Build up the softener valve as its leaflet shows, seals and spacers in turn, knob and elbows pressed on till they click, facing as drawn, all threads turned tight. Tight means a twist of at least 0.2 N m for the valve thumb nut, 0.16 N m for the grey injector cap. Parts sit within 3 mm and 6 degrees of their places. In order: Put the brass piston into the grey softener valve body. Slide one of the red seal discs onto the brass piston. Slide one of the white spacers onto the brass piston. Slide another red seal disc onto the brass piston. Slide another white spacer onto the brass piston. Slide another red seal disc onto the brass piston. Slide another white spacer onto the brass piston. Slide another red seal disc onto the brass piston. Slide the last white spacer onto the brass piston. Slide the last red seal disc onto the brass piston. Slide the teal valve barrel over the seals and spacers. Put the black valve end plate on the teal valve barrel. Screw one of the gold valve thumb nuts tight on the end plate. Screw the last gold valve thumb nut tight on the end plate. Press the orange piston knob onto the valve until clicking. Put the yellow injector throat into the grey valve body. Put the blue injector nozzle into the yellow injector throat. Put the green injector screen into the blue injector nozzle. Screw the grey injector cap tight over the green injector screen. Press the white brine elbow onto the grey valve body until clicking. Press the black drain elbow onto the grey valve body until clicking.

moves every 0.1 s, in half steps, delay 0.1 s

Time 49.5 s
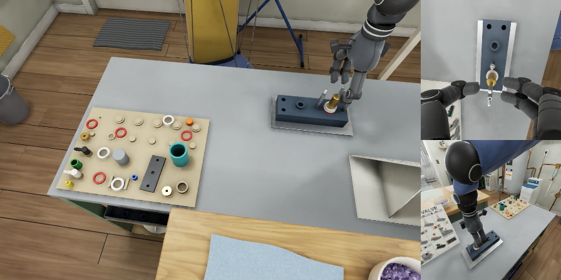C561 R589637372499600494509506599039t500468659i515530660m485530660e490515406

R422466499502488502500
R408488499502486502500
R402504499502484502500e416488491
R400510499502484502500e414490493
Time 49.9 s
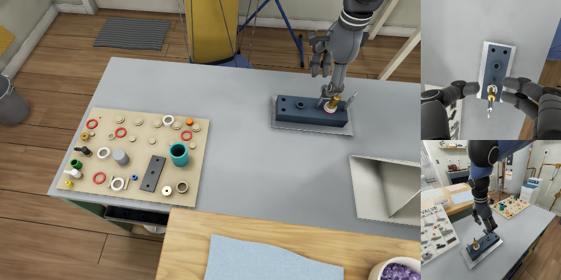C561 R570634371499600495499505600039t500468659i515530660m485530660e472510403

R400510499502484502500e414494495
R398510499502484502500
R398510499502484502500
R398510499502484502500
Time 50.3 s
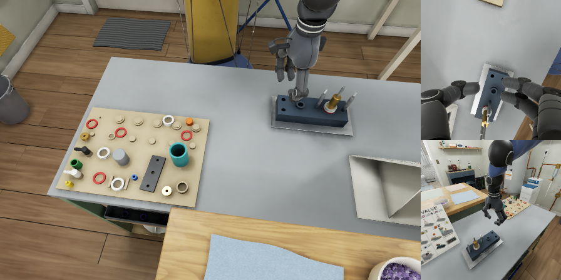C561 R547637370499600496486504599039t500468659i515530660m485530660e451508403

R398510499502484502500e414498507
R398510499502484500500e414496511
R400510499502484500500e416504511
R398510499502484502500e416506513
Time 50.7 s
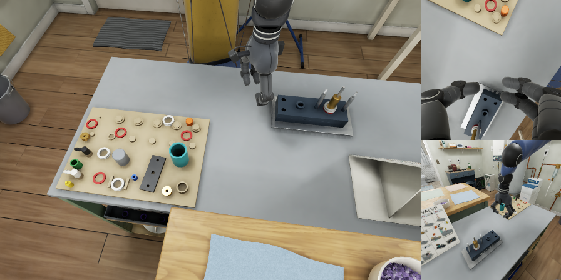C561 R525639369500600497474503596039t500468659i515530660m485530660e431507405

R400510499500484502500e414512515
R400510499500484502500e402534515
R398510499502484502500e403540517
R398512499502484502500e413524523
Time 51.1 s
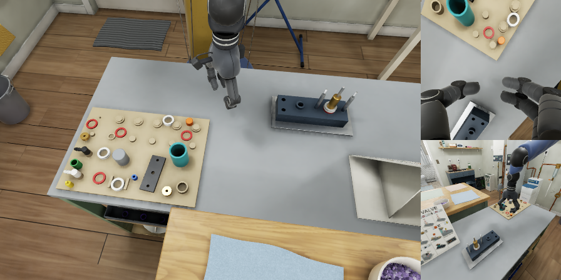C561 R502642368500600497462503592039t500468659i515530660m485530660e410512409

R400510499500484502500e421510529
R400508499500484502500e425510530
R400508499502484502500e413528533
R400510499502484500500e413546533
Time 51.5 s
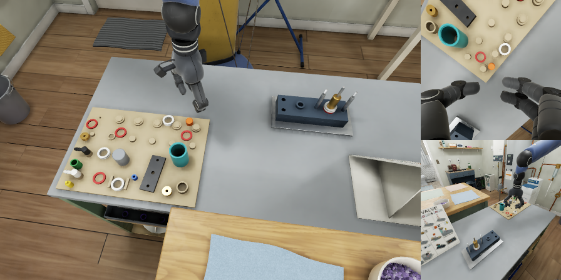C561 R479645367500600498450502587039t500468659i515530660m485530660e391515416

R398512499500484500500
R398512499500484502500
R398508499500484502500
R400508499500484502500e437514542
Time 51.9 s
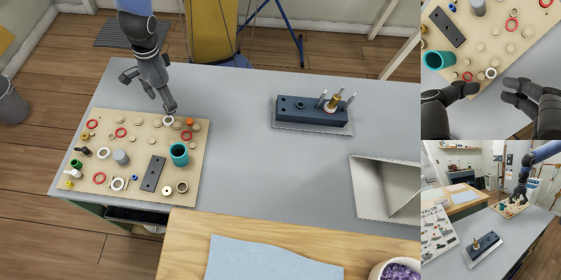C561 R456648366500600498440501580039t500468659i515530660m485530660e373521425

R400510499500484502500e441514542
R400510499500484502500e437532544
R398510499502484502500e435546546
R398510499502484500500e441540546
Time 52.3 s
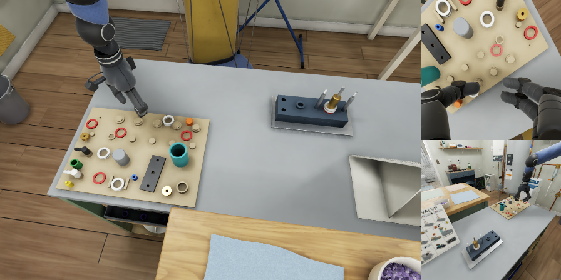C561 R433651365500600499430501572039t500468659i515530660m485530660e359527435

R400510497500484500500e451524544
R398510499500484502500e457518541
R402510499500484502500e461520539
R412518501500486502500e469518533
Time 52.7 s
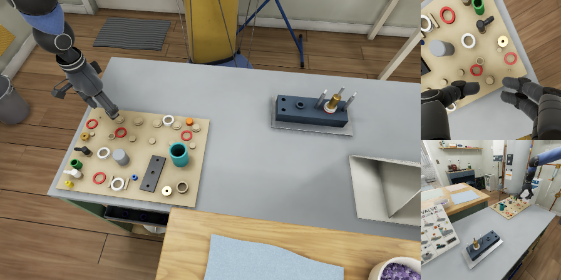C561 R411654364501600500422501562039t500468659i515530660m485530660e348532445

R424528500500488502500e475530525
R446534500500490502500e480542515
R468536501
R486528502498498502500
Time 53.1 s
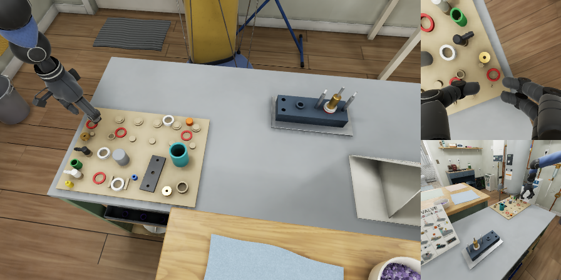C561 R398662363500600501417500556039t500468659i515530660m485530660e344538449

R498514502
R502504502
hold
hold
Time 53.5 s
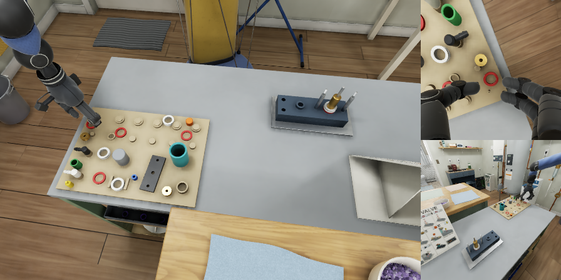C561 R398664363500600500417500556039t500468659i515530660m485530660e344539449

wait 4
R502494502
hold
hold
hold
R502510502
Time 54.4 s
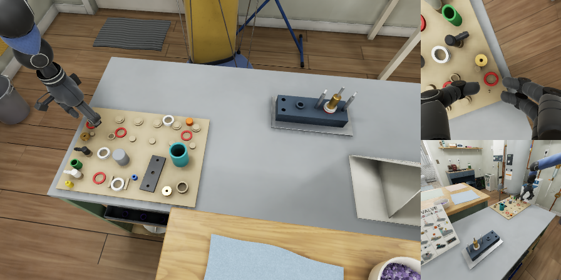C561 R398664363500600500417500556039t500468659i515530660m485530660e344539449

R502524502
R500534502e504532492
R500536502
R500532504
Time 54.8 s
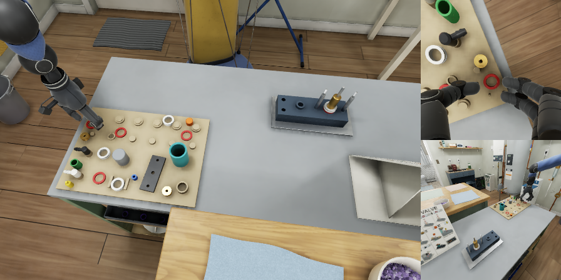C561 R398670363500600500417500556039t500468659i515530660m485530660e344544448

R502516502
R502506502
hold
hold
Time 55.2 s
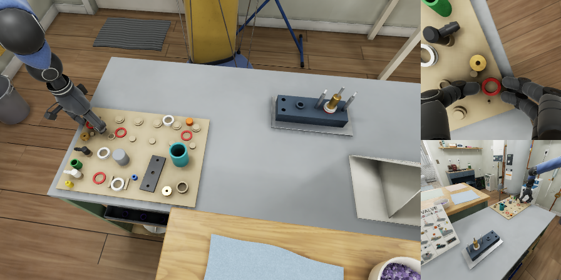C561 R398674363500600500417500556039t500468659i515530660m485530660e345544447

R500496502t500507500i500495500m500495500
hold
R502494502i500495500m500495500
Rt500503500i500495500m500495500
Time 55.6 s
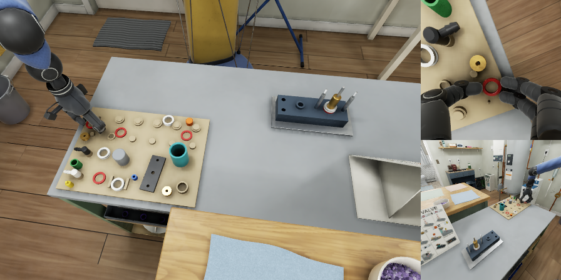C561 R398674363500600500417500556028t500475659i515525660m485526660e345544447

Rt500497500i500495500m500500501
Rt500498499i500499499m500499499
Rt500500499i500499499m500499499
Rt500505498i500497499m500495498
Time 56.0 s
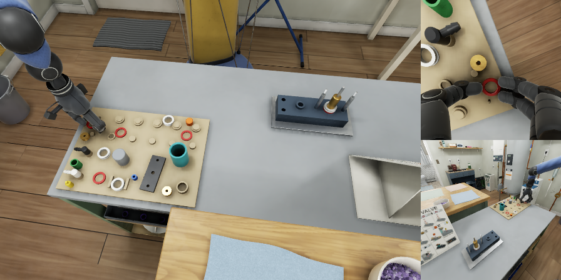C561 R398674363500600500417500556028t500473658i515523660m485524660e345544447

R502490502i500496499
R502482504t500501500i500500501m500500501
R502468504t500502499i500499499m500499499
R504456502t500504499i500498499m500497499
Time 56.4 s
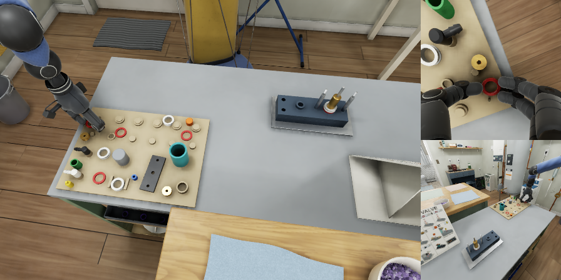C561 R398671363500600500417500556027t500474658i515523660m485524660e344544449

R520446503500504500500t500505498i500496498m500496498
R540442503500506500500
R564448504502510500500m500495498e521480475
R584458503502514500500t500506498e535478461
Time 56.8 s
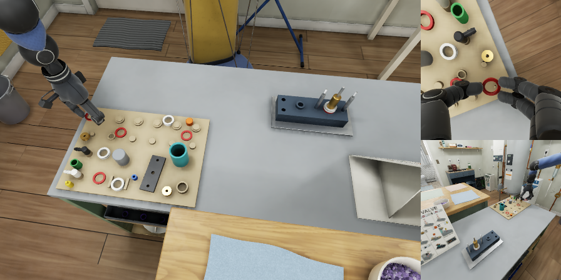C561 R406660364500600499420501560027t500474659i515523660m485524660e345540447

R598470503500514500500e539482457
R604478507500516500500e546488450
R606478507502518500500e550488448
R606478505502516500500e552490448
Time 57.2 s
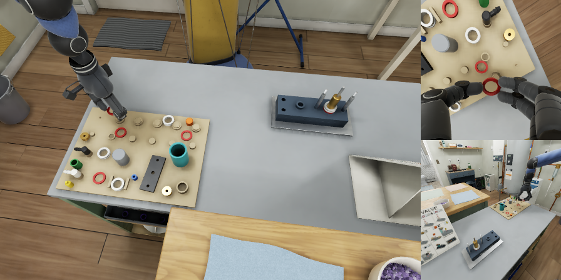C561 R428654364500600500428500570027t500474659i515523660m485524660e355536437

R606480505500516500500e556490448
R606480507500516498500e558488450
R606478507500516498500
R606478506500518498500
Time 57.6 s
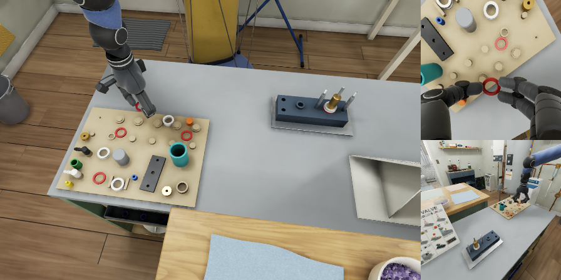C561 R451651365500600500437500578027t500474659i515523660m485524660e368533426

R606480505500518500500e568488452
R606480505500516500500e579464453
R606478505500516498500e581462457
R606478507500516498500e577480459
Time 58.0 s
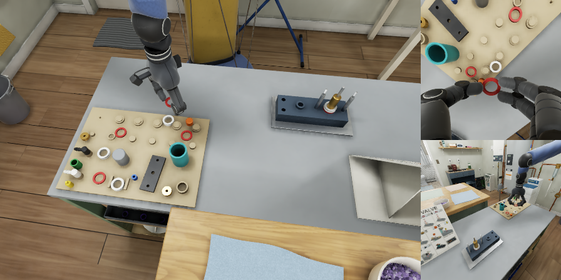C561 R475647366500600500448500586026t500474659i515523660m485524660e385526416

R604480507500516500500e577496459
R604480505500516500500e579500461
R606480507500516498500e587478467
R606478507500516498500e593462473
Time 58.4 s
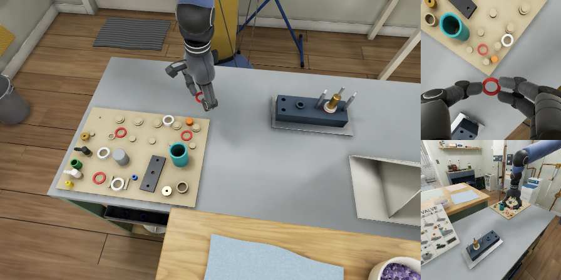C561 R498643367500600500460500591026t500474659i515523660m485524660e404522408

R606476505500516498500e591474475
R606478507500518500500
R606478505498518500500
R604480505498516498500
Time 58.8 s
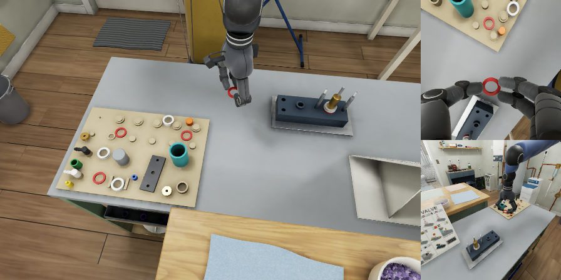C561 R521639368499600500472500596026t500474659i515523660m485524660e424518403

R606480505500516498500e587500483
R606480507500516500500e598492487
R608478506498516500500e606476495
R606480507498516498500e602474501
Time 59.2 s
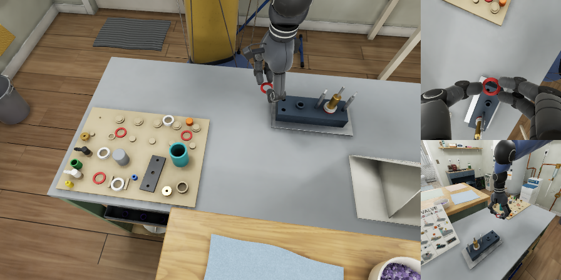C561 R544635369500600500485500599026t500474659i515523660m485524660e446515401

R604478505498516498500
R604480505500518498500
R604480505500518500500
R604482507500516500500e608492512
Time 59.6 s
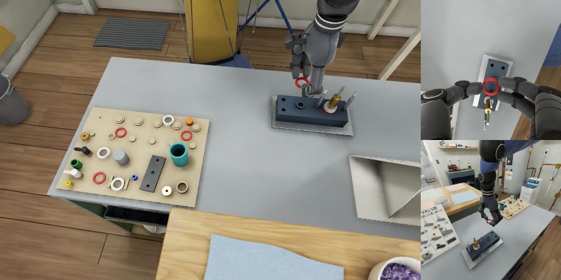C561 R567631370500600500498500600026t500474659i515523660m485524660e467514402

R604484507498516500500e611478522
R600488507498516498500e603494521
R584504505498512498500e582522511
R560520504498510498500e562534504
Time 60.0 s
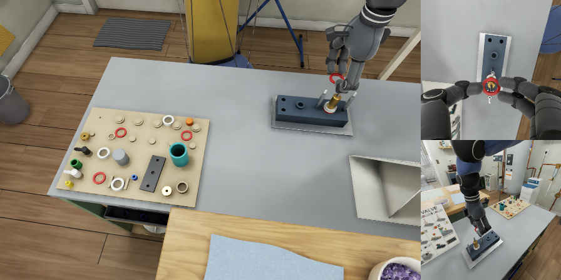C561 R588630371500600500509500600026t500474659i515523660m485524660e489512406

R536538503
R516548503
R504548502
R500542502
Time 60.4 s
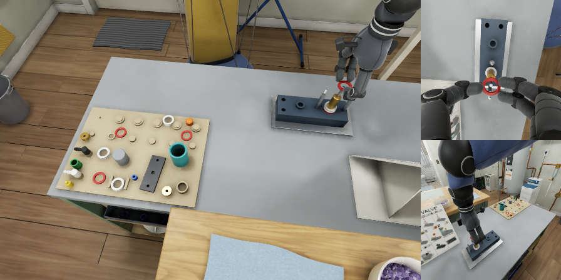C561 R593640371500600500512500599026t500474659i515523660m485524660e494519406

R502528504
R502516504
R502508504500502500500
hold
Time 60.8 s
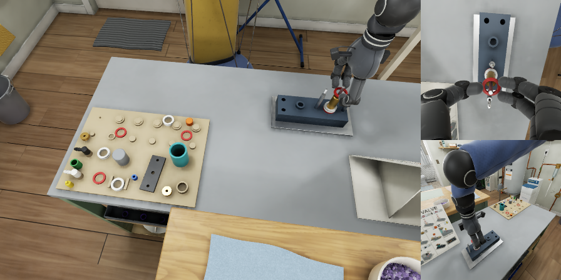C561 R593645372500600500512500599026t500474659i515523660m485524660e495523405

hold
R500496502
hold
hold
Rt500506496i500496499m500496499
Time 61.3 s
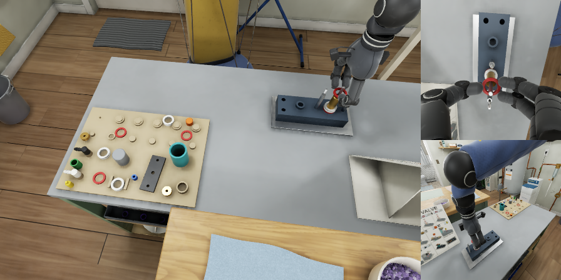C561 R593645372500600500512500599026t500474659i515523660m485524660e494523405

hold
hold
hold
hold
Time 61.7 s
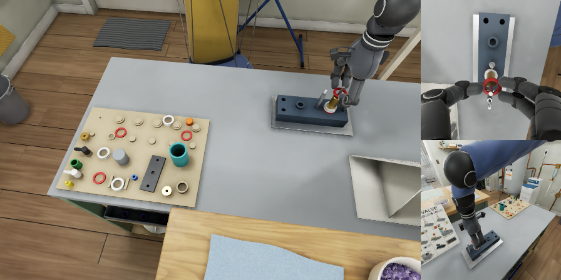C561 R593645372500600500512500599027t500475658i515523661m485525661e494523405

R500498504
hold
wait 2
R500508500
R498516500502500502500
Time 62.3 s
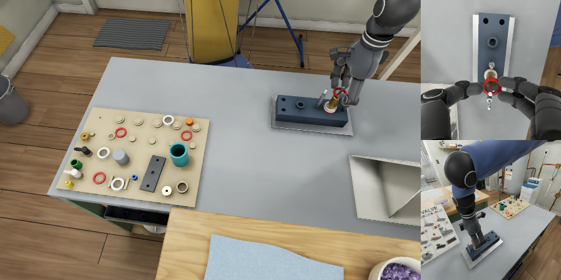C561 R593646372500600500512500599027t500475658i515523661m485525661e494523405

R500520500
R502518502
R500526504
R500534504
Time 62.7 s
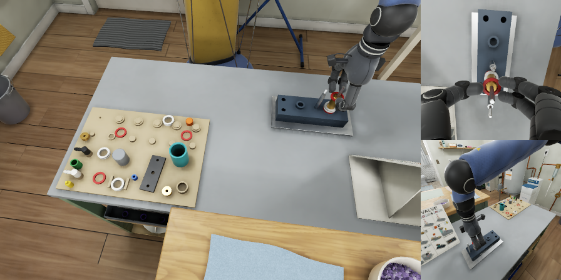C561 R593651371500600501512499599027t500475658i515523661m485525661e495527404

R500538504e508528498
R500534502e510522500
R502526502
R502518502
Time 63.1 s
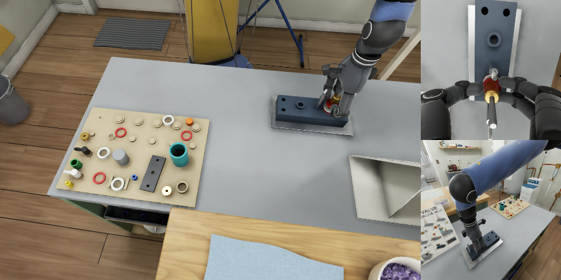C561 R593659371500600501512499599027t500475658i515523661m485525661e497531404

R500508502t500505498i500495497m500494497
hold
hold
R500498502t500504498i500496498m500496498
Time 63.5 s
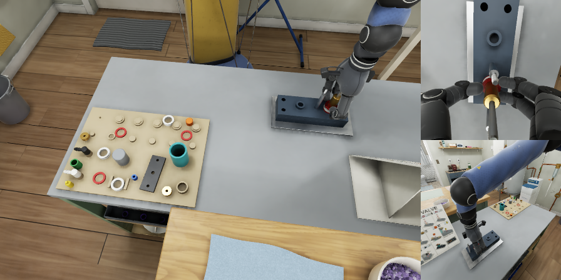C561 R593660371500600501512499599027t500474658i515523660m485524660e497532404

Rt500502499i500498499m500498499
R500498502500498500500t500499500i500501500m500501500
Rt500498500i500502500m500502500
R502490502t500496500i500504500m500504500
R502478502t500495500i500507500m500506500
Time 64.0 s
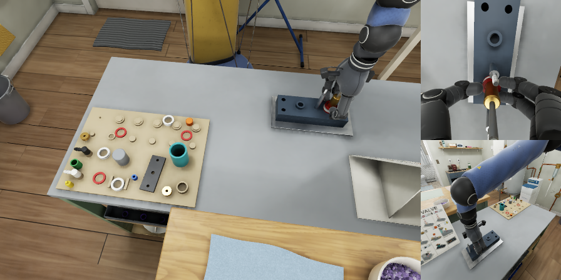C561 R593660371500600501512499599029t500473658i515524660m485525660e497532404

R502458504t500496500
R500442504
R498426502m500501500
R494418502
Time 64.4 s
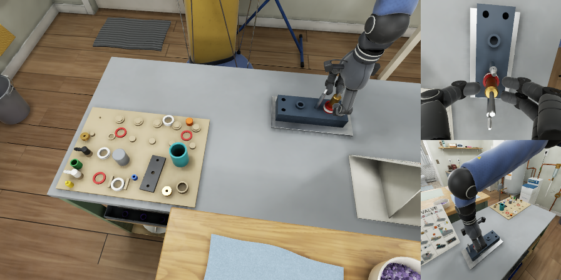C561 R593650371500600501512499599039t500469658i515530660m485530660e495525404

R478424503
R458434501e460458499
R432458500e438468494
R414480499e422482489
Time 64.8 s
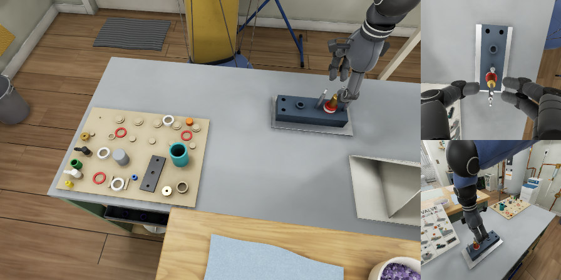C561 R586635371500600500511499599039t500469658i515530660m485531660e484515404

R404502499e414496487
R400510499e410502487
R400518501e410508489
R400516501e410508493
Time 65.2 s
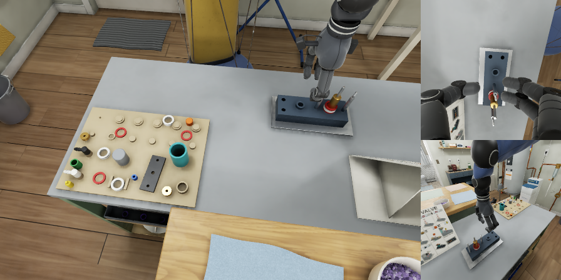C561 R564636370500600501512499599039t500469658i515530660m485531660e463513401

R398516501e410508497
R396516501e410506501
R398516499
R398516499500502500500
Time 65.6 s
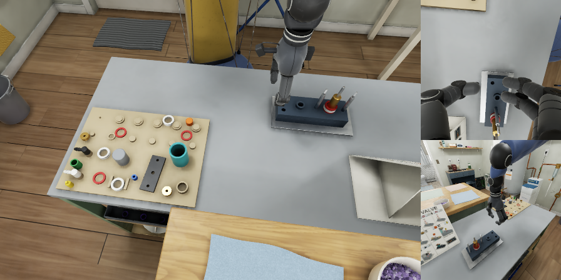C561 R541640370500600501511499599039t500469658i515530660m485531660e442514401

R398516499
R398516499e416508513
R400514499e420504517
R400514501
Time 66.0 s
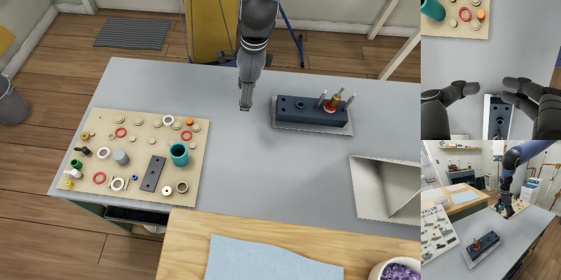C561 R518644368501600500512499599039t500469658i515530660m485531660e422515404

R398516501500500502500
R396516499
R398516499e419512527
R400514499e423510529
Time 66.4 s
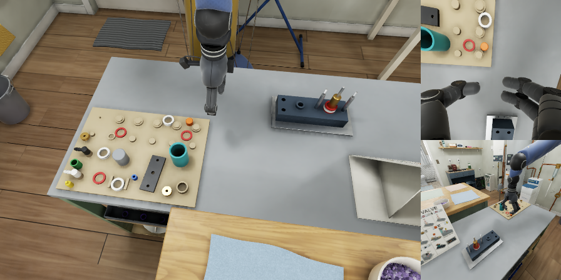C561 R495648368500600500512500599039t500469658i515530660m485531660e403518410

R398514501e421512533
R400518501e423522533
R410526499e427546528
R424532498e437554524
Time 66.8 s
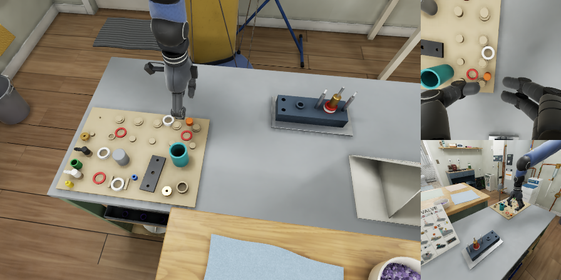C561 R473653367500600500512500599039t500469658i515530660m485531660e385523417

R446538500e458544515
R470536503e480524507
R488528502
R498516502
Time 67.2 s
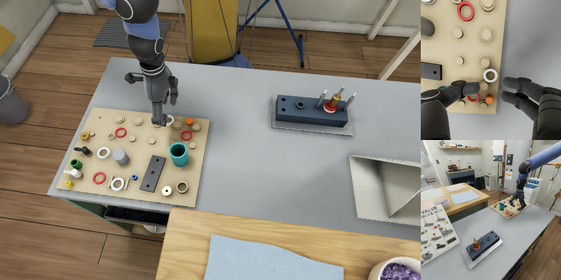C561 R463661366500600501512499599039t500469658i515530660m485531660e380529419

R500506504498500500500
hold
hold
hold
